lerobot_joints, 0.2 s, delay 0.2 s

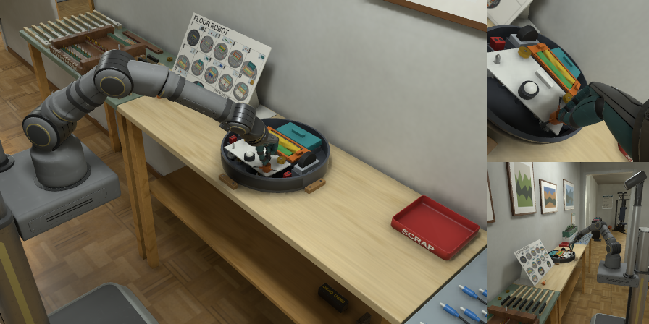R joints 56 44 18 78 24 35 -64, 517 -320 87, 0 1 -100, 100 2 0, 0, tips 13 34 104, 15 42 105, 5 37 54. Torso joints 556. Base. Camera -286 -1152 922, 53 61 -59, 76 -65 1
{"j1.pos": 56.0, "j2.pos": 44.3, "j3.pos": 18.2, "j4.pos": 78.0, "j5.pos": 24.3, "j6.pos": 35.1, "j7.pos": -63.7, "grip.pos": 0, "thumb_x.pos": 13.0, "thumb_y.pos": 33.7, "thumb_z.pos": 104.4, "index_x.pos": 15.2, "index_y.pos": 42.2, "index_z.pos": 105.1, "middle_x.pos": 5.4, "middle_y.pos": 37.1, "middle_z.pos": 53.8, "t1.pos": 555.7, "forward.pos": 0.0, "left.pos": 0.0, "turn_left.pos": 0.0}

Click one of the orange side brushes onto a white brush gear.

{"j1.pos": 54.0, "j2.pos": 37.1, "j3.pos": 19.0, "j4.pos": 86.0, "j5.pos": 25.0, "j6.pos": 32.5, "j7.pos": -60.5, "grip.pos": 28, "thumb_x.pos": 13.0, "thumb_y.pos": 14.7, "thumb_z.pos": 104.4, "index_x.pos": 13.0, "index_y.pos": 63.8, "index_z.pos": 105.6, "middle_x.pos": 5.4, "middle_y.pos": 36.2, "middle_z.pos": 61.3, "t1.pos": 555.9, "forward.pos": 0.0, "left.pos": 0.1, "turn_left.pos": 0.0}
